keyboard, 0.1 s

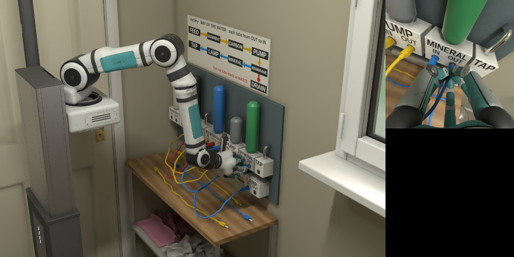R 191 949 1914, 70 43 56, 31 53 -79, 6, tips 0 -10 145, 8 -2 144, 6 9 146, -6 11 145, -11 -5 145. Base. Camera 1956, 0 38 93, 100 1 0

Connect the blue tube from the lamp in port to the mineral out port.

> d3 w1 z27
